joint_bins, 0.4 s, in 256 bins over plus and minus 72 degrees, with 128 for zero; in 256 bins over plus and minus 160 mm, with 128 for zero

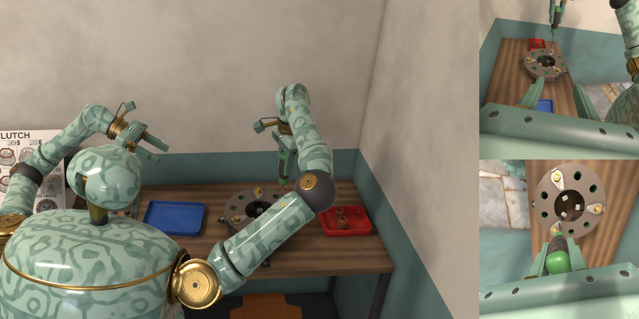R joints 158 46 -122 78 -105 132 -147, 542 -345 272, -2 3 -100, 82 58 0, 29. L joints 96 35 -46 108 -90 78 142, 494 10 285, 0 -91 -42, -100 0 0, 52. Torso joints 168. Base. Camera -515 -482 991, 81 21 -55, 26 -97 2

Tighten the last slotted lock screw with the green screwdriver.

128 128 128 129 128 128 129 0 128 128 128 128 128 128 128 121 128 128 128 128
